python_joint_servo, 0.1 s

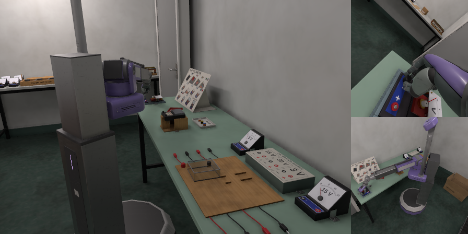R joints -39 78 269 18 -45 -30, 662 568 43, 0 -1 -100, 50 87 -1, 13, tips 15 33 121, 24 61 122, 6 62 123, -8 29 65, -17 31 56. Torso joints 696. Base. Camera -778 -1274 606, 67 68 -31, 71 -71 -4
arm.servo_j([-0.682, 1.369, 0.269, 0.309, -0.786, -0.520])
arm.gripper.move(0.013)
arm.move_thumb(0.015, 0.033, 0.121)
arm.move_index(0.024, 0.061, 0.122)
arm.move_middle(0.006, 0.062, 0.123)
arm.move_ring(-0.008, 0.029, 0.065)
arm.move_little(-0.017, 0.031, 0.056)
torso.move(0.696)
base.move(0.000, 0.000, 0.000)

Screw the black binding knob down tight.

arm.servo_j([-0.747, 1.367, 0.258, -0.117, -0.736, 0.196])
arm.gripper.move(0.000)
arm.move_thumb(0.017, 0.044, 0.117)
arm.move_index(0.023, 0.056, 0.121)
arm.move_middle(0.006, 0.054, 0.120)
arm.move_ring(-0.009, 0.029, 0.064)
arm.move_little(-0.017, 0.031, 0.057)
